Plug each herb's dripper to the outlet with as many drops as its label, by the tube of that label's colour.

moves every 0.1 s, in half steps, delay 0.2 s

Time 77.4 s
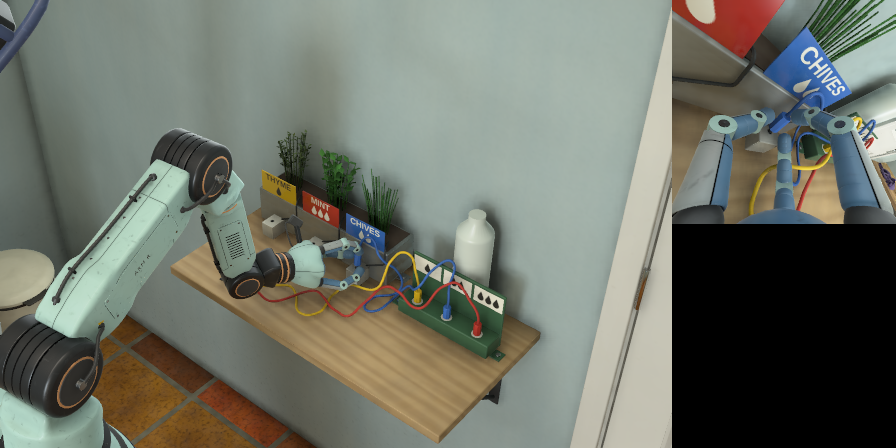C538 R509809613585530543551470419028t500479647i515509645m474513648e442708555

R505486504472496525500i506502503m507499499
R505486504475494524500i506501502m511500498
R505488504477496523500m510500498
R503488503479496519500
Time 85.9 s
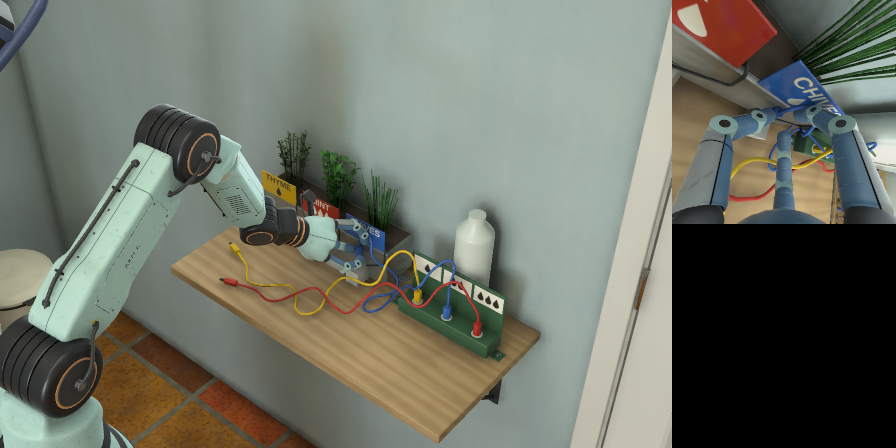C538 R510805613574558535563461433026t500480647i519510647m482510647e440696549

R487504495505500489500
R482502492505500487500i499500499
R480500491507500488500i497501499
R483500493506500492500
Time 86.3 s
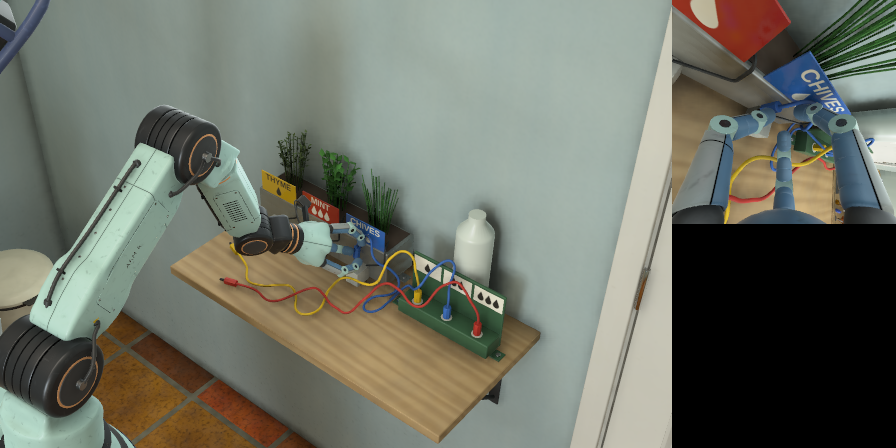C538 R508805612577552536560458432026t500480647i521509648m482510647e439698550

Rt500499500
R498502499
hold
hold
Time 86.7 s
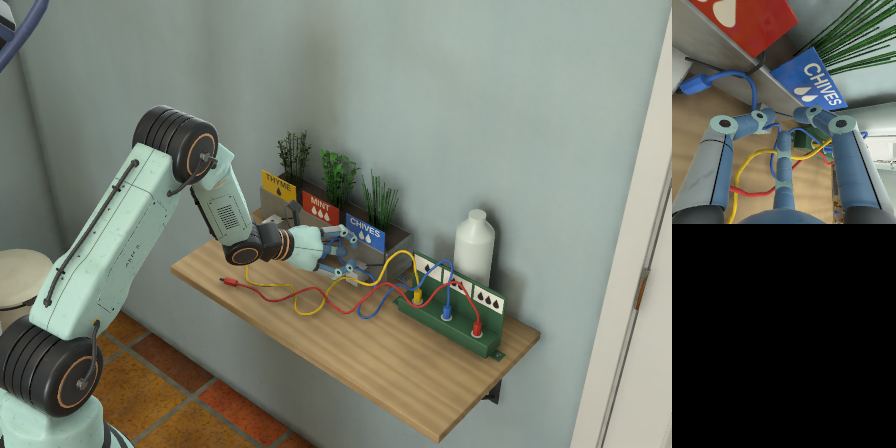C538 R506805611580547538558458430025t500480647i519510647m482510647e438698551

hold
hold
hold
R488500502506512502500t500498500i501501500m498501500
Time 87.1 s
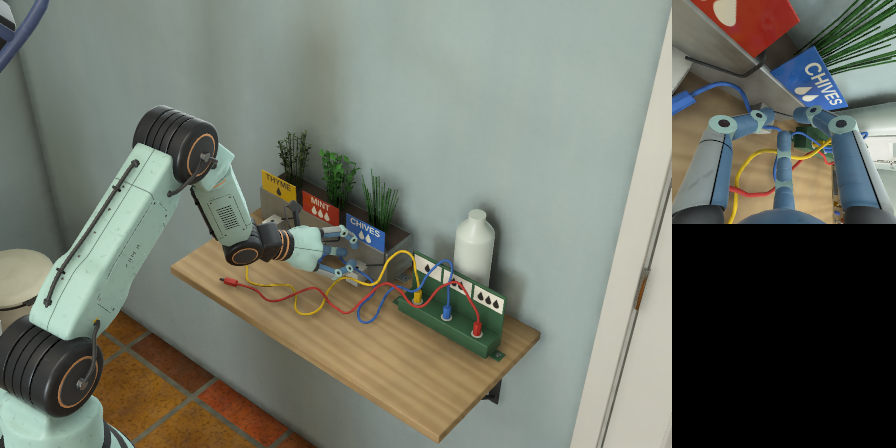C538 R506805611580547538558458430026t500479647i518510647m482510647e438699551

R476500505512526507500
R475502507517536512500
R478502506522542516500i501501500
R480502507525546517500
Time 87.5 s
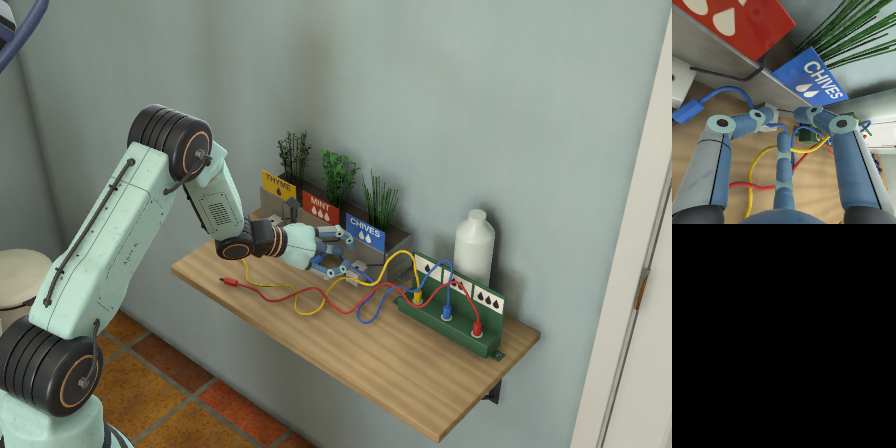C538 R502805612583547530550464421028t500477647i519511647m481511647e436699553

R482500507525548517500
R481502509527548518500
R479502508529548519500
R482502507528548521500
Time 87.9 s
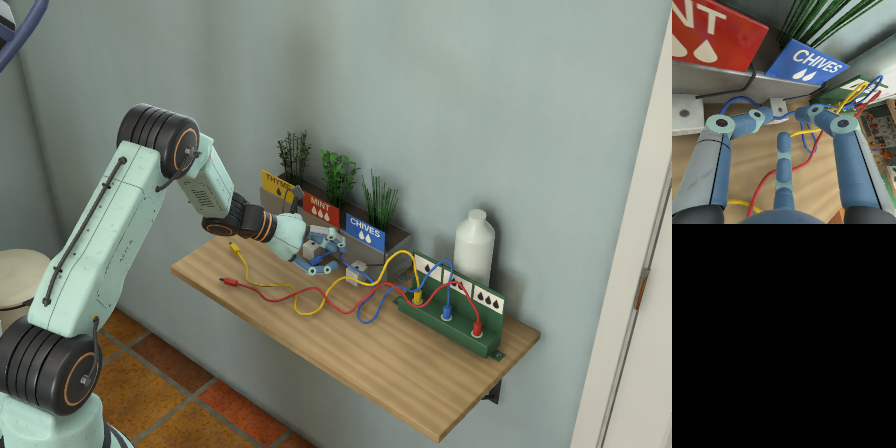C538 R498806613583555508517488402030t500477647i520512647m480511647e429701558

R482502507528548521500
R483502508530546521500
R483502508530546521500
R483502508530546521500
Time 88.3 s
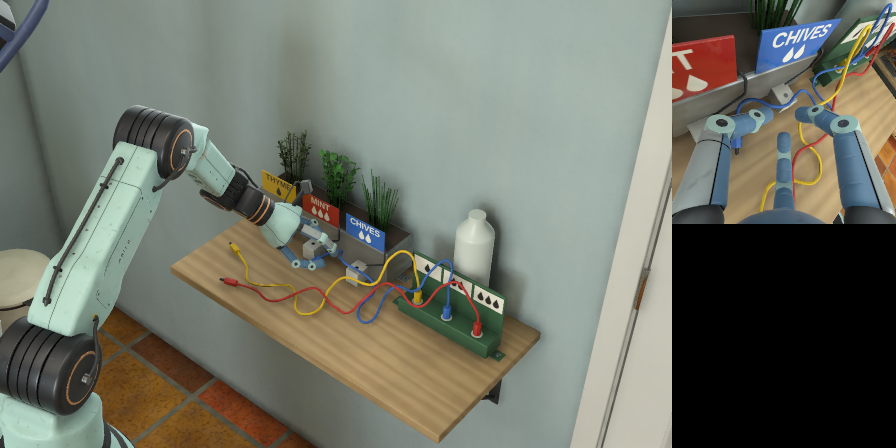C538 R494807614576565495486508401030t500477647i520512647m480511647e428703560

R485502509531544524500
R485502509531544524500
R485502509531544524500
R485504509530544526500
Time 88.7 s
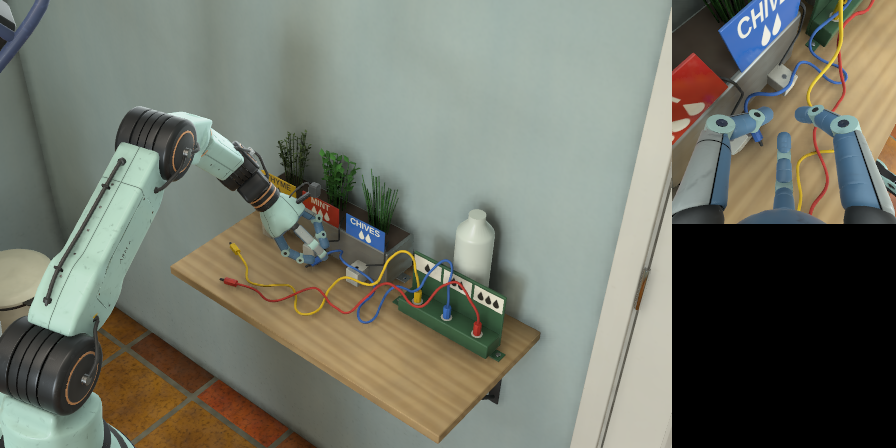C538 R490807616560579488451525416030t500477647i520512647m480511647e429703560

R487504510532542527500
R487504510532540527500
R488504508530540526500
R487502510527534524500
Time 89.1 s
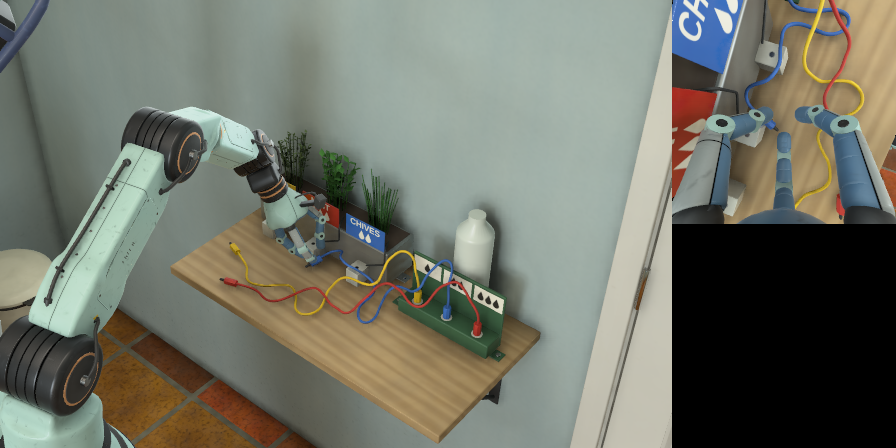C538 R486808619541591492423530444030t500477647i520512647m480511647e432703558

R487504510524530521500
R484506513519522517500
R483508514512514512500
R490504509506508507500
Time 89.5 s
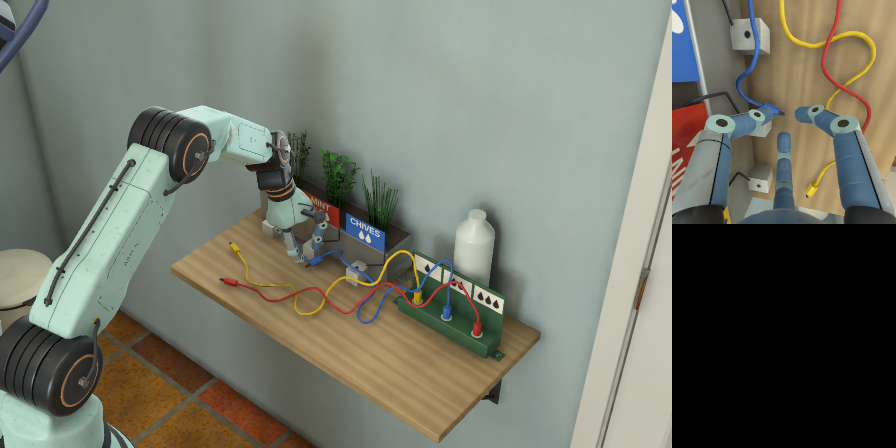C538 R482810622523597503407523473030t500477647i520512647m480511647e435701555

hold
hold
hold
R502514501
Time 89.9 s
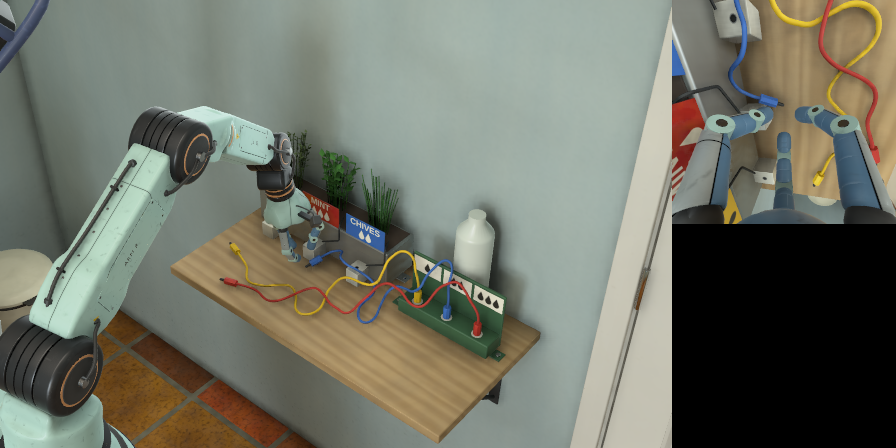C538 R481810623521598505405521477030t500477647i520512647m480511647e435701555

R506528502
R506534501
R504532500
R500528500
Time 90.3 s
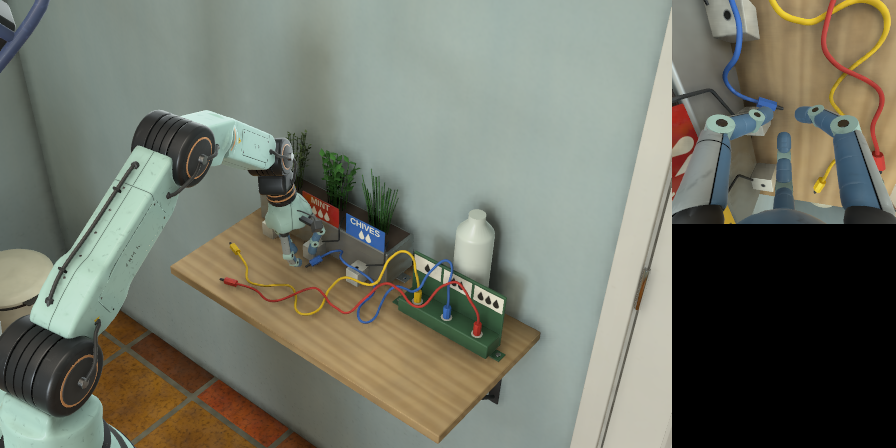C538 R482814623521598505405521477030t500477647i520512647m480511647e436703556

R499520502
R494512499
R489508495
R482506492
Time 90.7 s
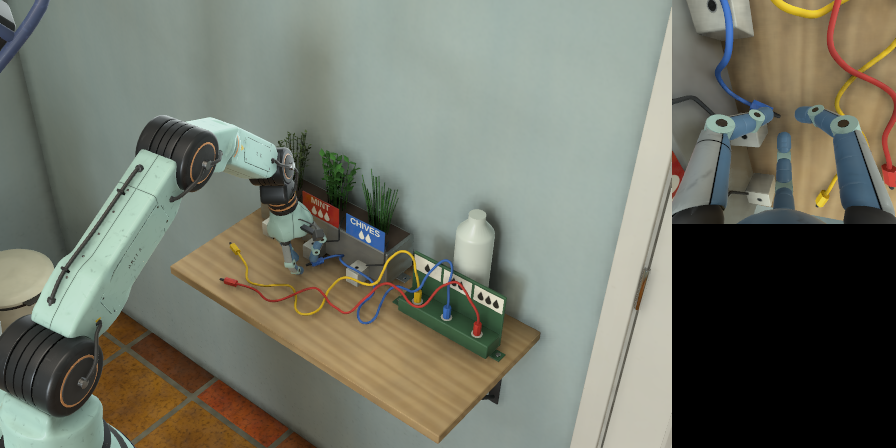C538 R482819623521598505405521477030t500477647i520512647m480511647e437706557

R475506492
R469506491
R468502493t500501500
R465498496
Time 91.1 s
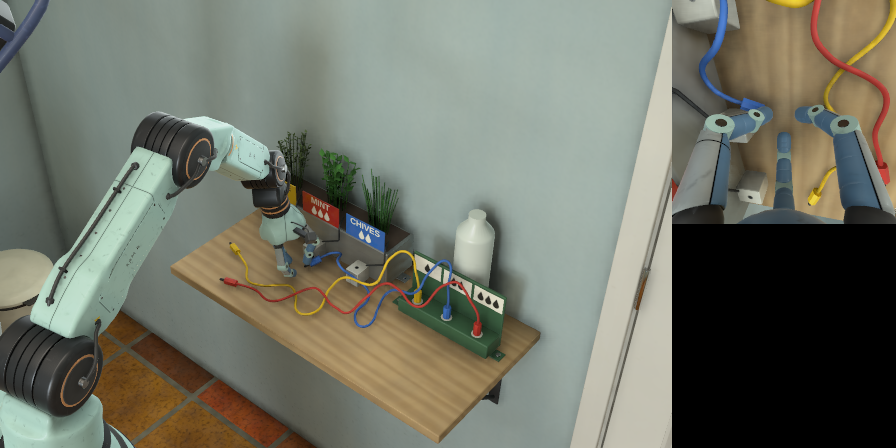C538 R477820621521598505405522477030t500477647i520512647m480511647e435704557

R466500499
R474500500
R480498500
R489492500
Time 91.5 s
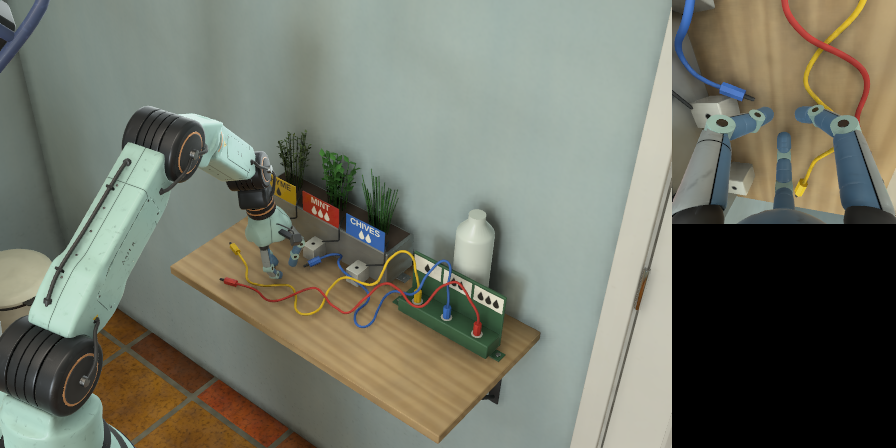C538 R470820621521598505405521477029t500477647i520512647m480511647e432702557

R498484499499498502500
R507482503498492506500
R517484507495486507500
R521486507494484508500
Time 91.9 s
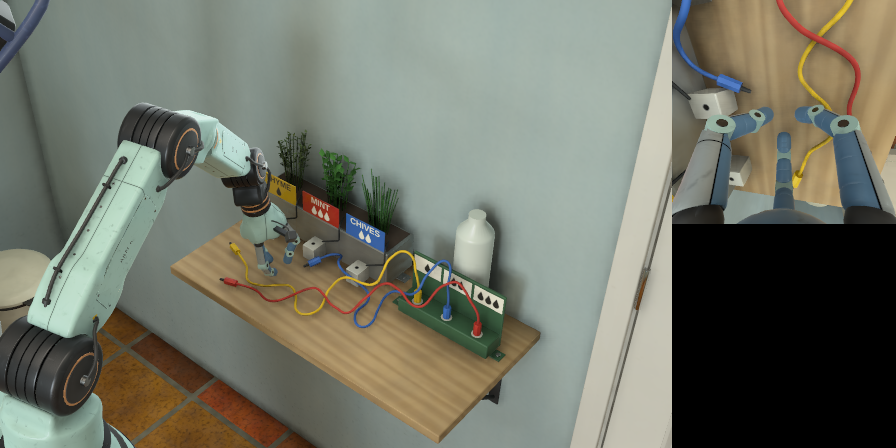C538 R469817621520598505405520475029t500477647i520512647m480511647e431700556

R521486507493484510500
R518488508493482510500
R515492506492482509500
R513494505492482509500
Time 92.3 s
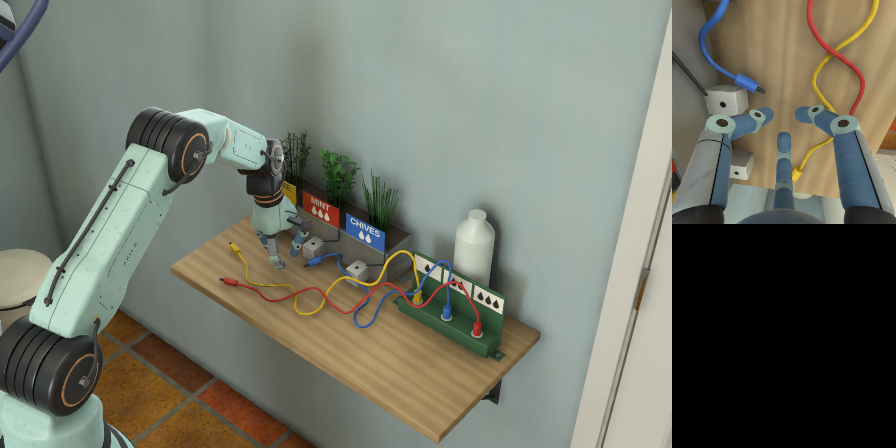C538 R473814623513599502408513463029t500477647i520512647m480511647e434702556

R513496505493480512500
R511496505493478512500
R510496502493478512500
R506498502495486507500
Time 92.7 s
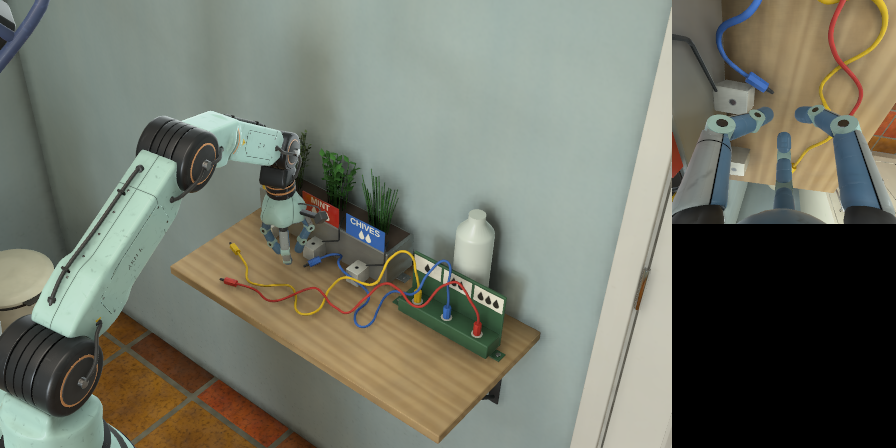C538 R475813624504600498414502449029t500477647i520512647m480511647e437707557

hold
hold
hold
R513494490508508508500t500504499i495497498m505497498
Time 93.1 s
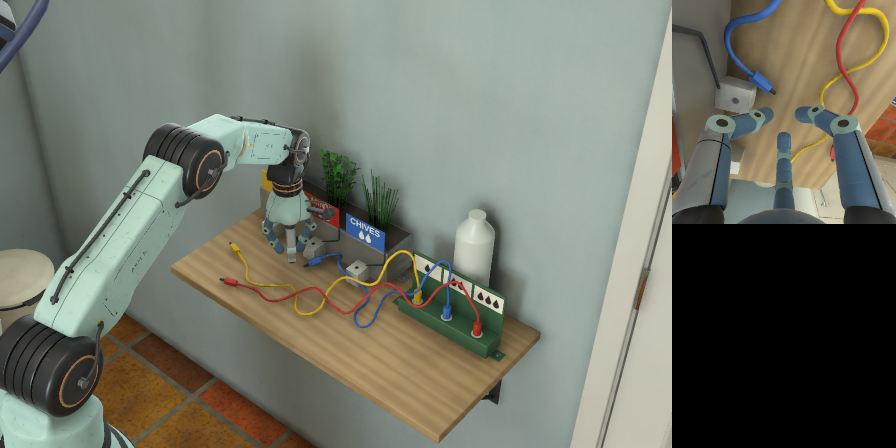C538 R476813624501600495418497442029t500477647i520512647m480511647e439711559

R524488480516516518500t500514494i482490491m517490491
R526490479518532519500t500506498i492495497m508496497
R523496486516546513500t500514493i482490490m518490490
R521498492517556512500t500494504i508505505m492505505
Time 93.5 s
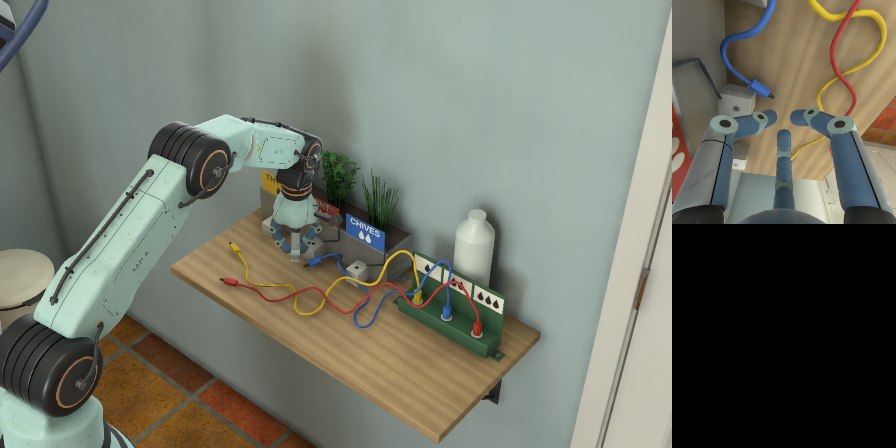C538 R479811622493600503414495449010t500486644i511506643m489506642e442708555

R520500493519560510500t500493504
R522502494520560509500
R521504496519560506500m495503502
R520504498519560502500
